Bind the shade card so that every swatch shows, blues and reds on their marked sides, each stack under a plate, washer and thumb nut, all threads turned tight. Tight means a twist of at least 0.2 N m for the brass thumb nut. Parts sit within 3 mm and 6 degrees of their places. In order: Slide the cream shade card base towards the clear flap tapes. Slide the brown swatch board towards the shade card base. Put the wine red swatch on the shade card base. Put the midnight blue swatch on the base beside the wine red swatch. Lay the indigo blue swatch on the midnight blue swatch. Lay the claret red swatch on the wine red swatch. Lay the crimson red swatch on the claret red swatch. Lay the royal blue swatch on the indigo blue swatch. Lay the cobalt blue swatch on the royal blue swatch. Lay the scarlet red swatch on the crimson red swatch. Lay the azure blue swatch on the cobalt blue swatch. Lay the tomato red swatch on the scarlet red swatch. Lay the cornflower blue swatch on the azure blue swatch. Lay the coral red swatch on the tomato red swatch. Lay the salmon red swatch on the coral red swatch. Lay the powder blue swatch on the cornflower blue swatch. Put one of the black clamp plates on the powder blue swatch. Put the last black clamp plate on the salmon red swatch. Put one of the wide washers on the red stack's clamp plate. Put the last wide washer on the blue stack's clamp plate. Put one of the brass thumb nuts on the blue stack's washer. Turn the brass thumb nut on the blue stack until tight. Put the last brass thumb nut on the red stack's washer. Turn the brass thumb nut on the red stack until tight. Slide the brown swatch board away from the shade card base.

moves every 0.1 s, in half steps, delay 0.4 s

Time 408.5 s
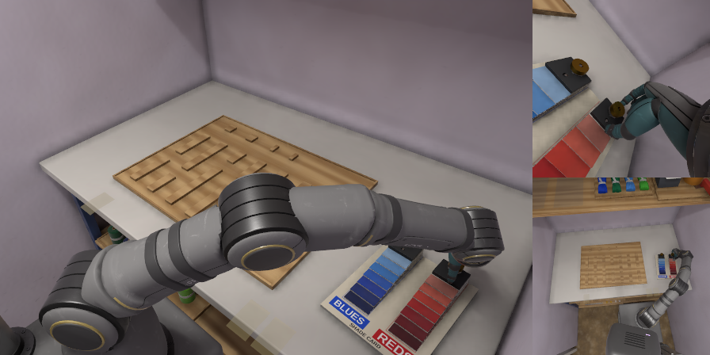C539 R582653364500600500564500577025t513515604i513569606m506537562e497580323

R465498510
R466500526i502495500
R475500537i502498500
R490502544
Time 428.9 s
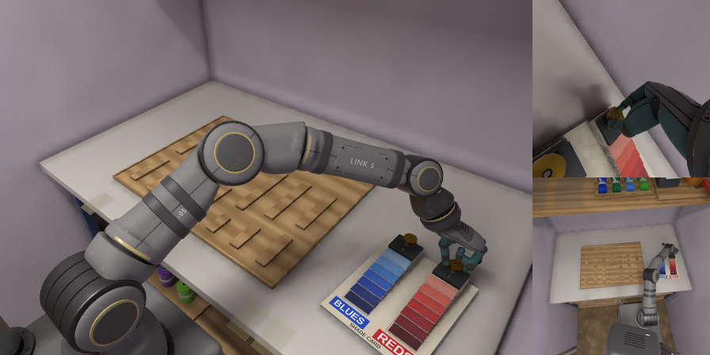C539 R583653367500600500589500455010t514524604i513554604m505537553e484585363

hold
Rt506519494i503484495
Rt500501500i500499500
Rt500499500i500501500
Rt501499500i499501500
Rt501499500i499501500
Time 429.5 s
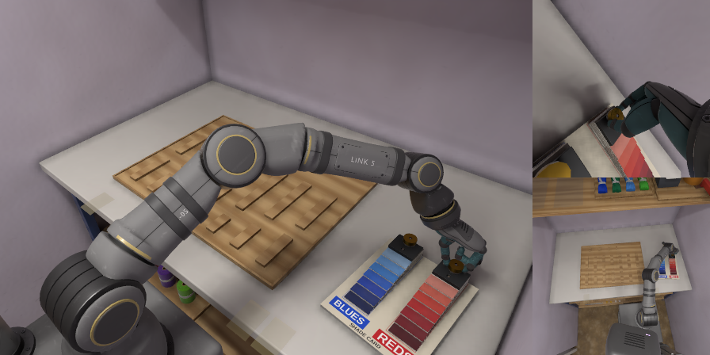C539 R583653367500600500586500450010t514524604i513554604m505537553e484587364

R500500500t501498500i499502500
Rt501492500i500508500m500499503
Ri500509500m500500505
Rt500495500i501506500m500500506
Rt499499500i501500500m500500505
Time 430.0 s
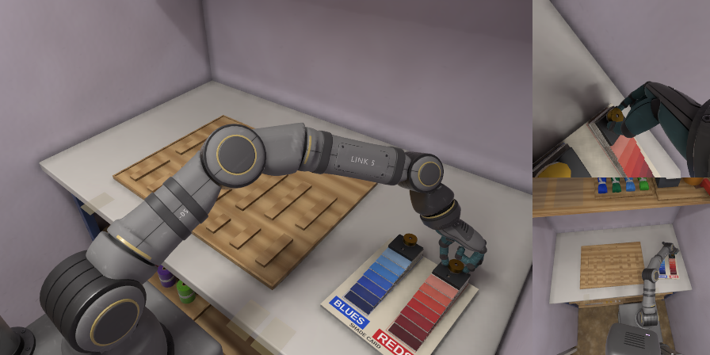C539 R583653367500600500586500449014t513521604i513557605m505537553e484587364

R500500500500482500500i500498500m500500504
R500500500500452500500m500500503
R500500497500422500500t500501500
R500500497500404500500
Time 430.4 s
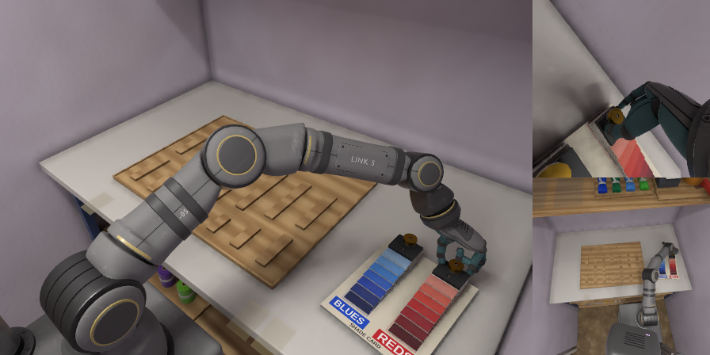C539 R583653367500600500586500449024t513514604i512565605m505537557e484588364

R499500499500396500500
R499498501500394500500
R501494501501410499500
R503494500501440499500
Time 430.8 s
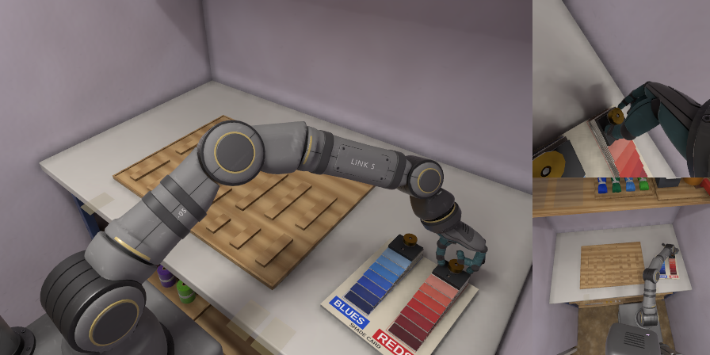C539 R583654367499600500594501466023t513514604i513563605m505537562e484583361

hold
R501496501
hold
hold
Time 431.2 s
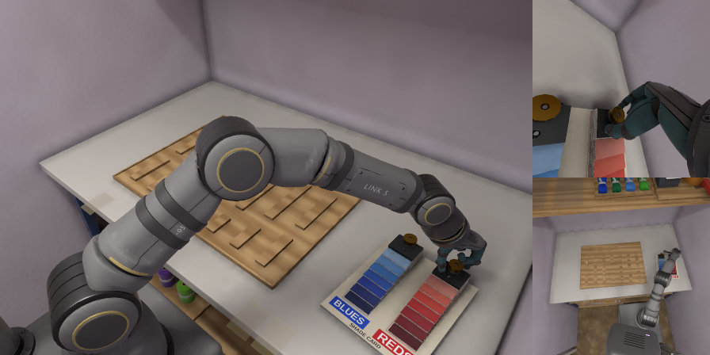C539 R583654367499600499598501520022t513515604i513563605m505537562e488575344

hold
hold
hold
hold
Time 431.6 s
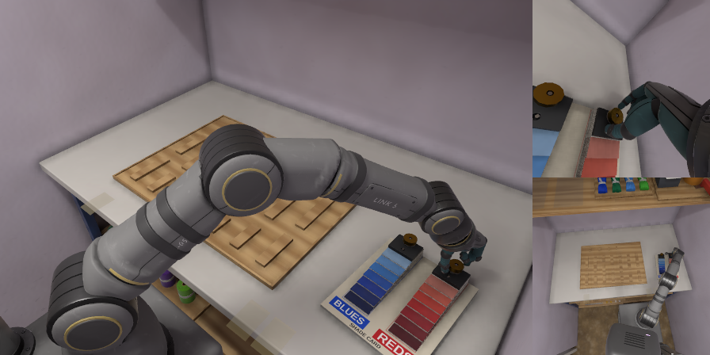C539 R583653367500600500595500532022t513515604i513563605m505537562e490574339

R500502500
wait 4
Rt500505500i500495500
Rt499511500i500489500
Rt499507500i500493500
Rt500510498i501491498m500500499
Rt502521493i503481493m500500498
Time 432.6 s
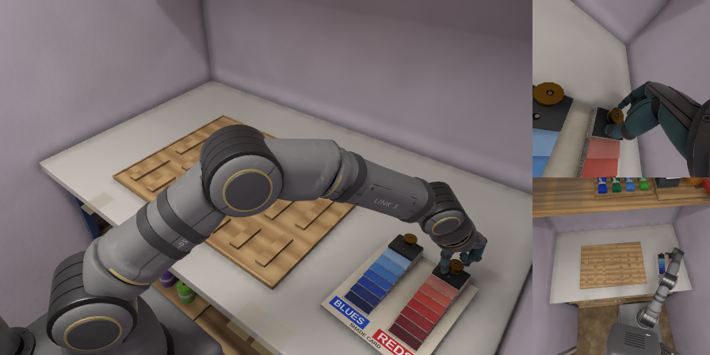C539 R583654367500600500595501532022t513515604i513563605m505537562e490574339

Rt504532485i506470485m500500497
R500498500500508500500t504533484i506469484
R500498500500522500500t505534483i507468483m500500497
R500498500500538500500
R500498500500546500500m500500497
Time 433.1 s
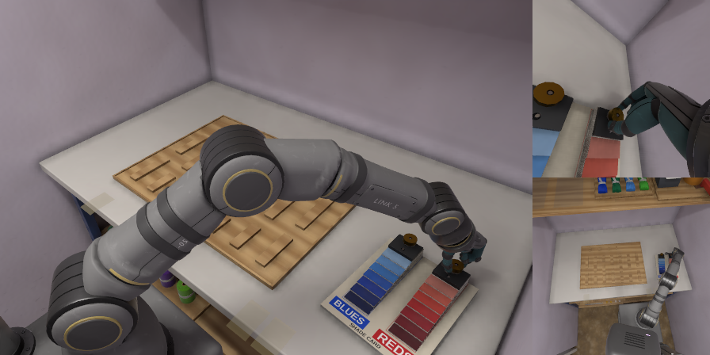C539 R583654367499600500595501532010t512523604i513555605m505537561e490574339

R500498500499550499500
R500498500499552499500
R501498499499544499500t510533484m500500498
R501498499499530499500
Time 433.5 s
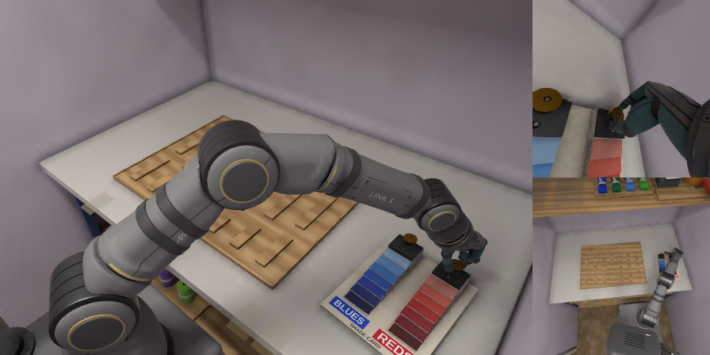C539 R583654367499600500598501521009t510524604i513555604m505537557e489574342

hold
Rt514534483i505469484m500501498
hold
hold
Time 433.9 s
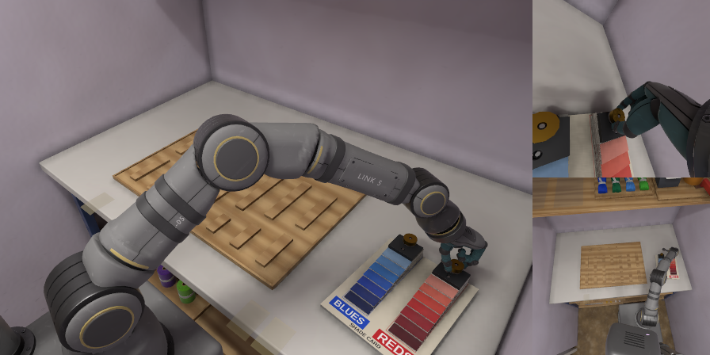C539 R583654367500600500600500496008t506525603i514555604m505537555e486577352

R500498497500512500500t516534483
R500498497500524500500
R500498497500534500500
R500498497500538500500t517534482i504469484
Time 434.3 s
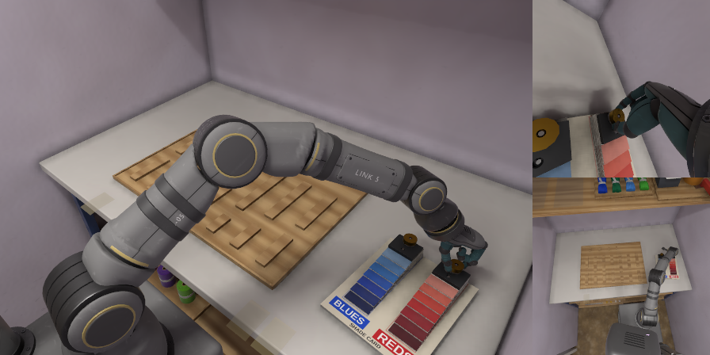C539 R583654367500600500600500492009t505525603i515554605m505538553e485578355

R500496497500528500500
R500496497500518500500t519535482
hold
hold
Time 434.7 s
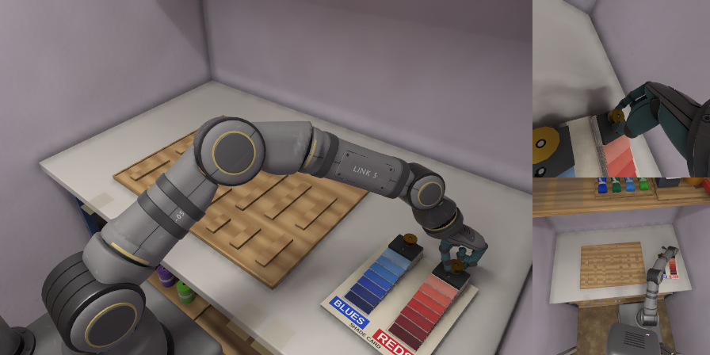C539 R583654367500600500598500481009t505525603i515554605m505538553e484579357

R499498499t520535481
hold
R499498499500508500500
R499498499500520500500t521536480
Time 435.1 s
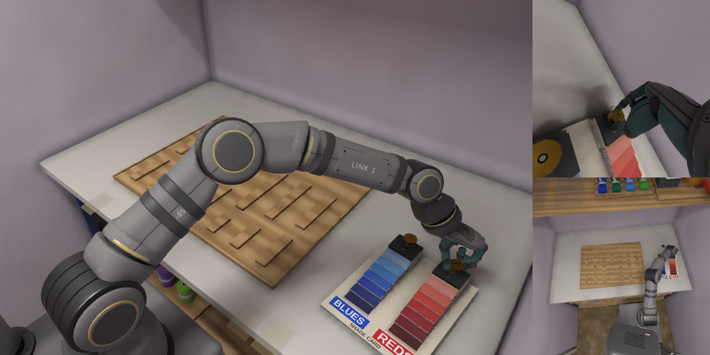C539 R583654367500600500596500472009t505524603i515554605m505538553e484582360

R499498499500530500500
R499498499500538500500
R500498500500534500500
hold
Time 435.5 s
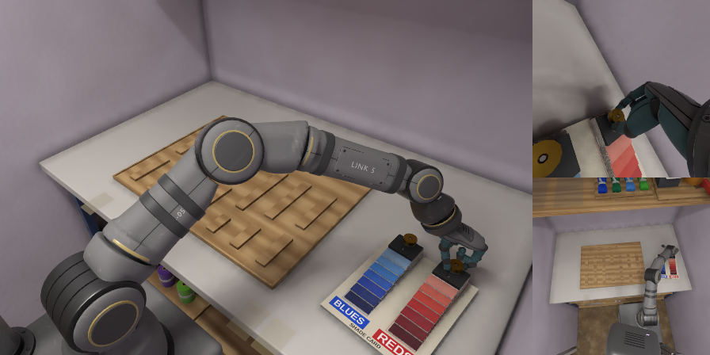C539 R583654367500600500596500470009t506524603i515554605m505538553e484582360

R500498500t518536480i505469484
hold
hold
Rt513528489i503476490
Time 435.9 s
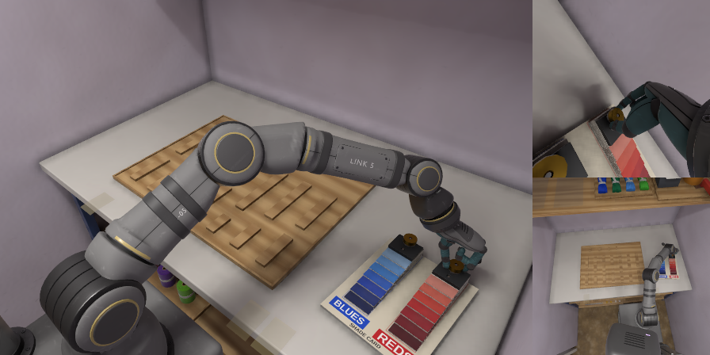C539 R583654367500600500589500455010t509524604i515555605m505538553e484586363

Rt506510498i501492498
Rt500499500i500501500
Rt500499500i499501500
Rt501498500i499502500
Rt502498500i500502500
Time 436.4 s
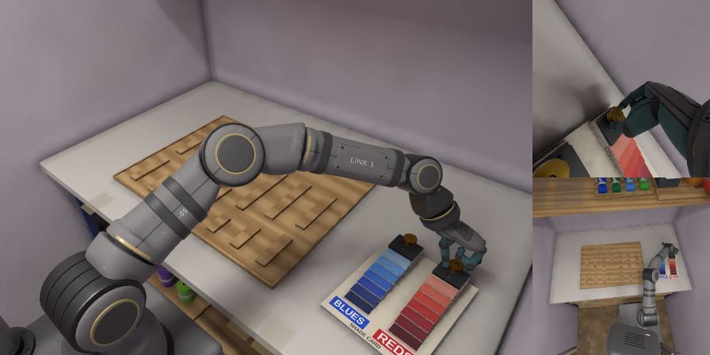C539 R583654367500600500588500453010t509524604i515555605m505538553e484587364

Rt502494500i499505500m500500501
Rt504491500i499509500m500499505
Rt503494500i499507500m500498506
Rt502498500i499502500m500499506
R500500500500496500500m500500505
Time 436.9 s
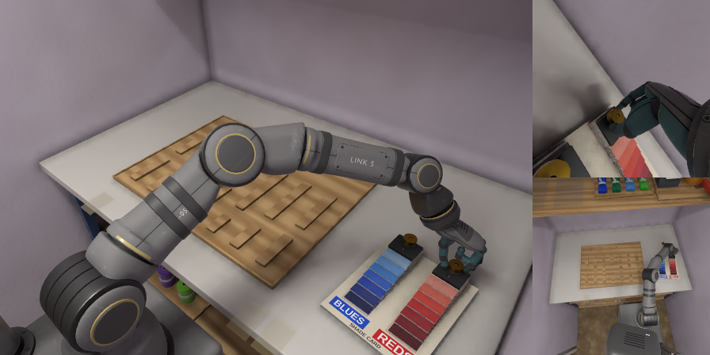C539 R583653367500600500588500452015t508521604i514558605m505538553e484587364

R500500500500468500500t501501500
R501500499501436501500
R500500497501410501500m500500501
R499500499501398501500
